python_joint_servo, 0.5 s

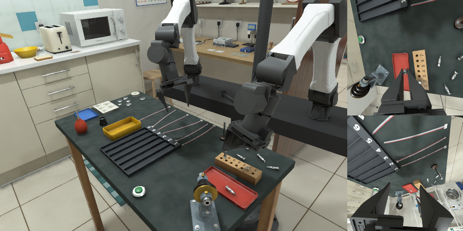R joints 25 21 91 44 70 -21, 424 -81 935, 20 47 -86, -79 60 15, 75. L joints 9 24 98 41 80 94, 482 161 899, 26 -22 -94, -96 8 -28, 11. Camera 978 446 1311, -62 -62 -47, -68 73 -5
right.servo_j([0.439, 0.366, 1.588, 0.774, 1.219, -0.371])
right.gripper.move(0.075)
left.servo_j([0.153, 0.415, 1.717, 0.707, 1.397, 1.642])
left.gripper.move(0.011)

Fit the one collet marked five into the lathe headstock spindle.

left.servo_j([0.266, 0.295, 1.976, 0.289, 1.664, 1.778])
left.gripper.move(0.008)
